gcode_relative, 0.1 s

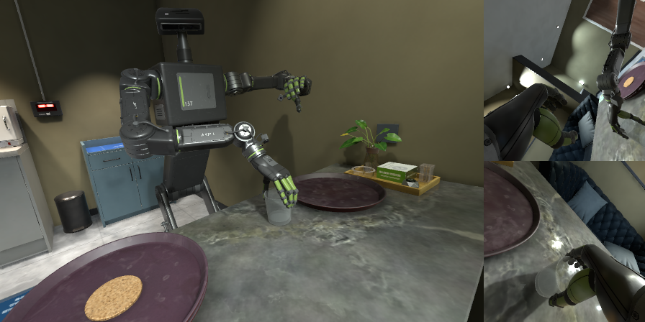R 526 4 77, 1 -1 -100, 96 26 0, 75, tips 15 5 126, 21 94 127, 4 95 126, -12 95 122, -28 95 107. L 443 197 354, 54 -53 -65, -9 73 -68, 55, tips 15 -12 125, 21 -81 126, 4 -82 125, -13 -82 122, -28 -85 109. Camera 963 -451 363, -77 59 -25, 62 78 -8

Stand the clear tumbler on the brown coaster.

T1 G91 G1 X-0.1 Y-0.1 Z16.9 A0.0 B0.0 C0.0 S57.2
T1 M100 (index) -0.7 -1.1 0.8
T2 G91 G1 X0.0 Y0.0 Z0.0 A0.0 B0.0 C0.0 S54.7
